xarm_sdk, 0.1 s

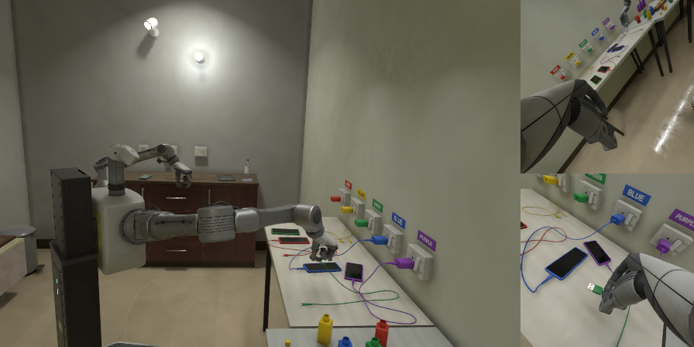R 586 -609 124, 1 26 -96, 93 -36 -9, 0, tips 19 45 123, 19 60 123, 7 48 71, -11 46 63. L 541 370 204, 4 -7 -100, -50 86 -8, 12, tips 16 -31 123, 18 -70 124, 7 -47 80, -11 -43 71. Base. Camera -383 -1406 690, 63 75 -19, 77 -63 4
right.set_servo_cartesian([585.6, -608.8, 123.7, -174.7, -14.4, 67.8])
right.set_gripper_position(0)
right.move_thumb(18.7, 44.7, 122.7)
right.move_index(19.3, 59.5, 123.5)
right.move_middle(7.4, 47.8, 70.8)
right.move_ring(-10.6, 45.7, 62.5)
left.set_servo_cartesian([540.8, 370.0, 204.3, -175.2, 0.1, -150.2])
left.set_gripper_position(95)
left.move_thumb(16.4, -30.9, 122.5)
left.move_index(18.1, -70.5, 123.8)
left.move_middle(6.5, -47.0, 79.8)
left.move_ring(-10.7, -43.4, 71.1)
base.move(0.0, 0.0, 0.0)

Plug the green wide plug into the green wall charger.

right.set_servo_cartesian([608.7, -606.7, 138.3, -174.3, -18.0, 49.1])
right.set_gripper_position(1)
right.move_thumb(22.2, 73.2, 106.2)
right.move_index(25.4, 33.0, 104.0)
right.move_middle(6.9, 47.8, 70.3)
right.move_ring(-10.6, 45.6, 62.6)
left.set_servo_cartesian([540.8, 369.9, 204.3, -175.2, 0.1, -150.2])
left.move_index(18.0, -69.8, 123.9)
left.move_middle(6.3, -46.8, 79.8)
left.move_ring(-10.7, -43.4, 71.2)
base.move(0.0, -0.1, 0.0)
